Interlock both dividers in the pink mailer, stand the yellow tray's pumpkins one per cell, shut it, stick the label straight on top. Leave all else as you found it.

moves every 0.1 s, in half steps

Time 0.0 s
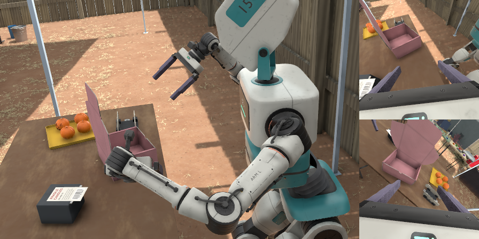C525 R465652644423560480449460576128e553664698 L448683533505565576600499495128e509664451

hold
R500496500 L500496500
R500486500e500486500 L500484500e500486500
R500470500e500472500 L500470500e500470500
R500458500e500458500 L500458500e500458500
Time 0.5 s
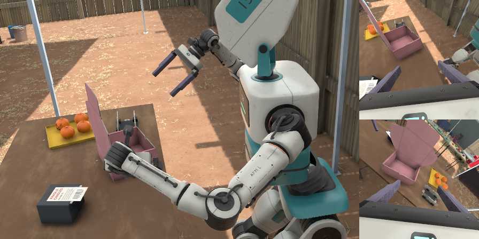C525 R465648644423560480449460576128e553660699 L448678533505565576600499495128e509661451

R500450500e501446502 L500450500e498454501
R500450500e501448502 L500450500e498454501
R500454500e500454500 L500454500e500456500
R500456500e500456500 L500456500e500456500
R500458500e500460500 L500460500e500458500
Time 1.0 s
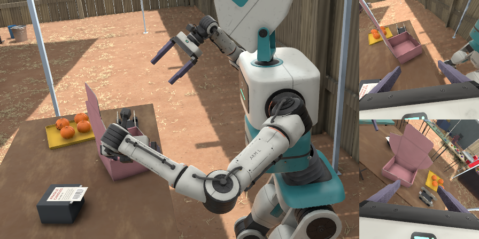C525 R465634644423560480449460576128e553647699 L448665533505565576600499495128e508648451

R500460500e500460500 L500460500e500460500
R500460500e500460500 L500460500e500460500
R500460500e500460500 L500460500e500460500
R500462500e499464498 L500462500e502460499
R500468500e499472496 L500468500e502462499
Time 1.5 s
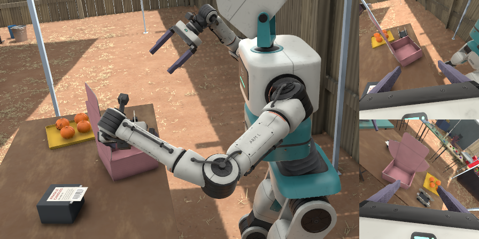C525 R465624644423560480449460576128e553636699 L448654533505565576600499495128e508637451

R500480500e499484496 L500480500e504472499
hold
hold
hold
R500498500
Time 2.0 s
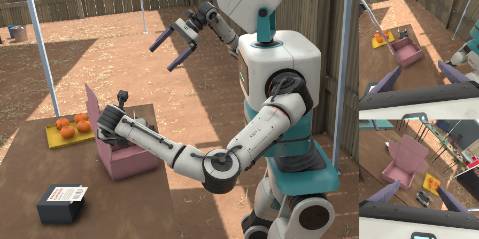C525 R465622644423560480449460576128e553634698 L448652533505565576600499495128e509634451

hold
R500504500499498498460 L502498493501496502460
R505524502498494494460 L503500471500488506460
R510548504494488491460 L505502448499478513460
R514570507490484487460 L507500435500472517500
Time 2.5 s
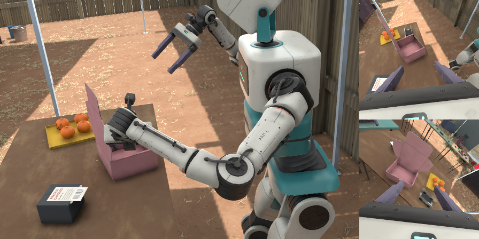C525 R467629645427563473442465574094e553641696 L449652526491565576600506507096e516634444

R517586510489480483460 L509500430501470519460
R517592510490478480460 L507502426501468519460
R519592510490476480473 L509500425501468519472
R522594511490476480500 L509500425500468517500
R520592512490478480500 L509500425498470518500
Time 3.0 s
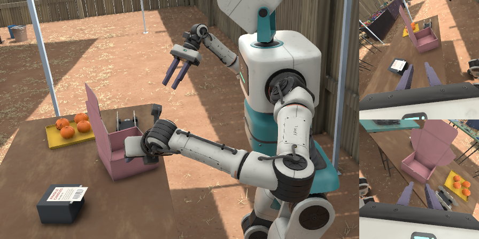C525 R472655648448570452423485562040e559660687 L451653505457560568590523536039e544626429

R520592512490478480500 L509498425499470520500
R520584512491480482500 L509498425501468519500
R517568510492484486500 L510498423501468519500
R511548506496488489500 L508498424501470519500
R503522503 L508498428500472517500
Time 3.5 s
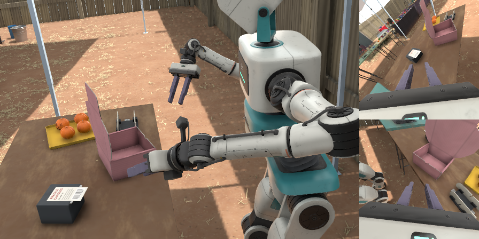C525 R476673650466572439413500549040e563664684 L454652485430549552571537560039e569601427

R501504502 L506498439499476513500
L504498466498486507500
R500500500 L501500491
hold
hold
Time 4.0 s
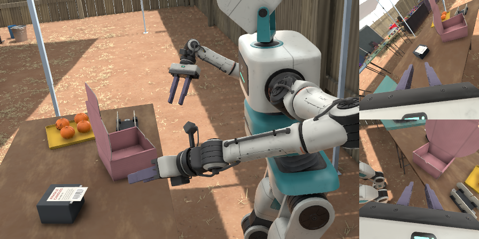C525 R476673650466572440413500549040e563663684 L455652479424546545563541566039e575597428

hold
L499500498498500501500
L497498497493502505500
L493496494485506510500
L492496490478508515500
L488494485469510521500
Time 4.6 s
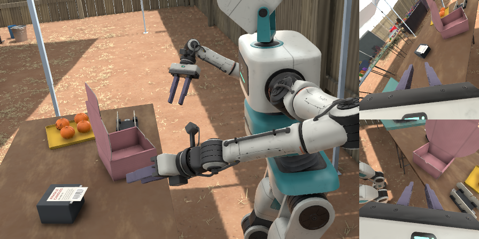C525 R476673650466572440413500549040e563663684 L453652478422545543562552558039e575598428

L487490484462512524500
L484486482455514528500
L484484481449516533500
L482478481444520537500
L481472484436522540500
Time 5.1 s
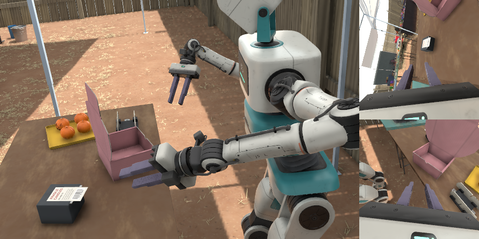C525 R476673650466572440413500549040e563663684 L449648473415539536548586518039e575598428

L480466487430522545500
L484462491424524547500
L487456499421526551500e503508497
L490454506416528553500e503514497
L493452514411530557500
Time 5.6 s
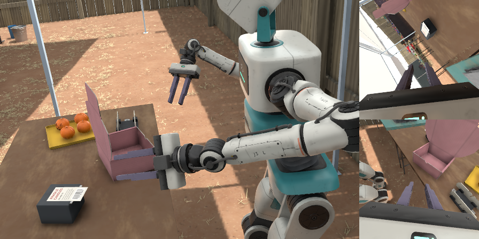C525 R476673650466572440413500549040e563663684 L445637472409523534501584445039e575599428

L498452522407530558500
L506454532406530561500
L514458542405532564500
L524466549404532566500
L530474555402534569500e502512499
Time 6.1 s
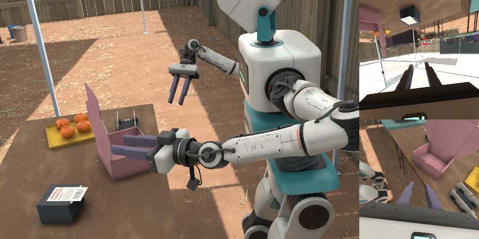C525 R476673650466572440413500549040e563663684 L447625481413506549451496413039e575599428

L537484561403536571500e504508499
L544498562406536572500
L552512561408538573500
L557522557410540572500
L559534550414542571500
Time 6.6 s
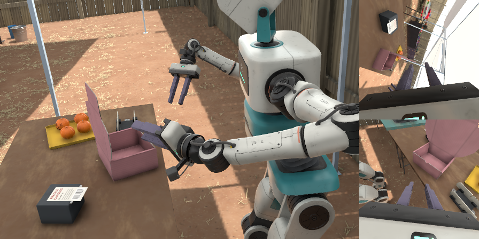C525 R476673650466572440413500549040e563663684 L460625498431506573467408477039e576600428

L560546543418542571500
L561556534421544568500e504510499
L559562524426546564500
L555568515431548560500
L553570505436548555500
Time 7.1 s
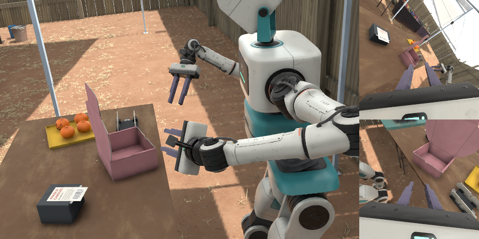C525 R476673650466572440413500549040e563663684 L476641506455529585534418546039e576602428

L550570495441546551500
L544568487446546547500
L539564480452544541500
L533558474456542535500e499506498
L530552473460538529500e499508498
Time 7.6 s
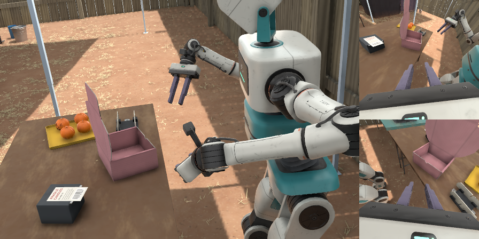C525 R476673650466572440413500549040e563663684 L488658502473555579581469550039e576602428

L524546473465534525500
L520540475469530521500
L516532474477524518500
L513524480482520514500
L509516484486514508500
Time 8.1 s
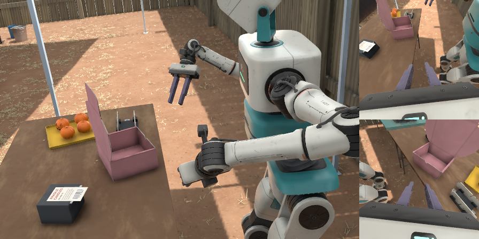C525 R476673650466572440413500549040e563663684 L493668495480569569595497531039e576602428

L505510491491508504500
L500506496496504501500
hold
L500500500
hold
hold
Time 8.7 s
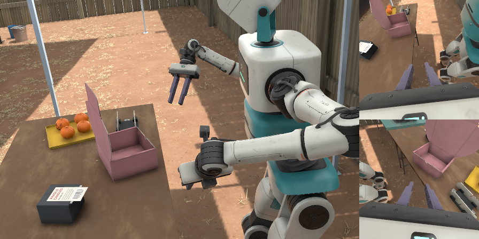C525 R476673650466572440413500549040e563663684 L494670494482572567596500527039e576602428

B500500498
B499500492
B498500484
B498500476
B497500469
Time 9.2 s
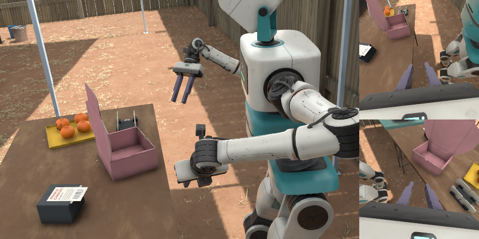C525 R480673655463572441415500553040e569663684 L491670497485572568597500523039e570602428

L498500501 B496500461
R501500502 B495500454
B495500448
B494501442
B494501436
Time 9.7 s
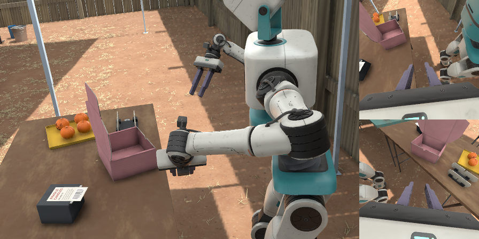C525 R501673670453572449426500568040e593663683 L483670514497572570600500504039e548602431

R502500499 L501500502 B493500431
B493500428
R501500502 B493501424
B492501421
B492500419
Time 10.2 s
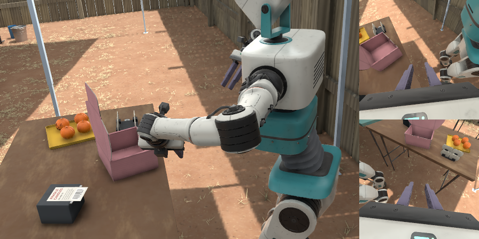C525 R538673686441572464448500586040e630663672 L477670541517572568597500476039e516602443

B492500418
B492501418
R500500500500500500500 B492501418
B492501419
B492500421
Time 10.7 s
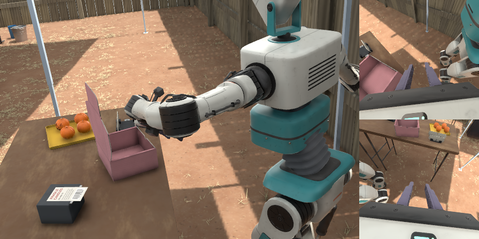C525 R582673691432572484477500597040e665663649 L479670571537572559585500447039e486602466

B492500423
B493500427
B493501431
R498500500 B493501436
B494500441
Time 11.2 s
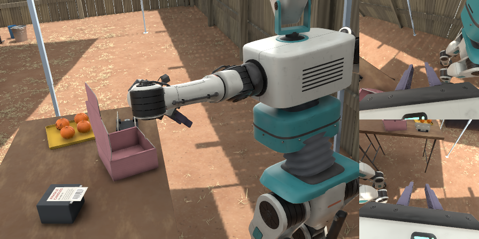C525 R620673683430572503505500600040e689663621 L488670597551572547568500426039e466602493

B495500447
B496500453
R498500500 L498500500 B496500460
B497500467
B497500475
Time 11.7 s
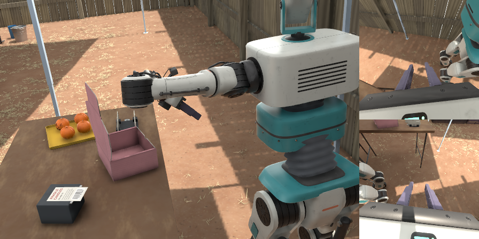C525 R642673674432572515522500598040e699663600 L497670611559572537554500416039e458602513

B498500482
R498500500 L498500498 B499500490
B502500497
B509500501
B520500501
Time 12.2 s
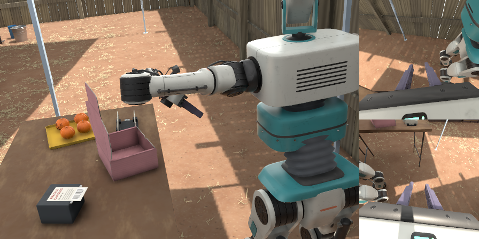C525 R645673673433572518525500597040e701663598 L499670614560572536551500414039e457602518

B531500500
B541500499
B549500499
B556500500
B561500500
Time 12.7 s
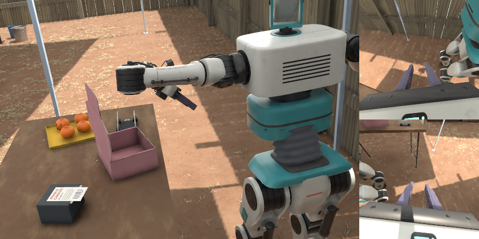C525 R639673695433572518525500597040e694663620 L493670637560572536551500414039e451602540

B565500500
B566500500
B565500500
B563500500
B559500500
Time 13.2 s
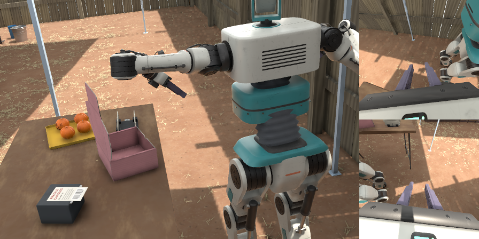C525 R629673730433572517525500597040e685663654 L483670671560572535551500414039e441602575

B552500500
B545500500
B536500500
B526500500
B515500500
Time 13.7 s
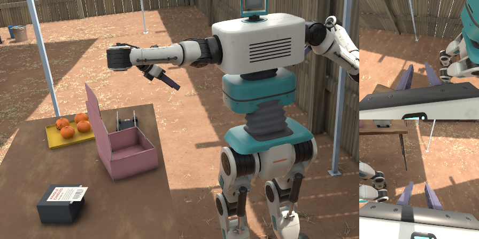C525 R623673752433572517525500597040e678663676 L477670694560572535551499414039e435602597

hold
B500500504
B500500511
L500500500 B502500518
B504500523
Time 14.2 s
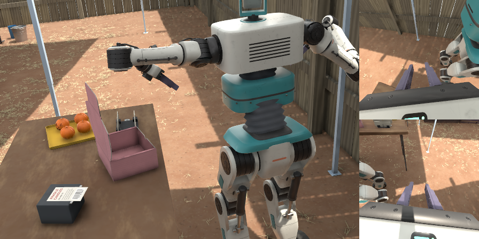C525 R619673755432572515522500598040e677663681 L475670692559572537554500416039e435602594

R498500502 B505500529
L500500498 B505501536
B506501542
B506500548
R498500500 B507500553
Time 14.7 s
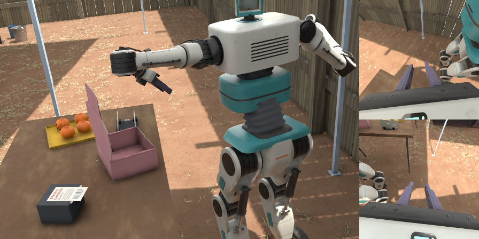C525 R600673764431572505508500600040e668663700 L466670681553572545565500424039e442602578

B507500558
R498500500500498500500 L498500500 B508500562
B509501566
B509501570
B509501574
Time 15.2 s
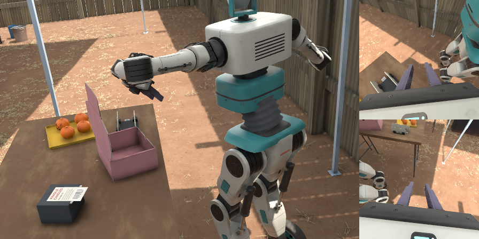C525 R566673773432572488482500598040e647663727 L456670660540572557582500442039e457602554

L501500498 B510500577
B510501579
B510501581
B510501583
B511501584
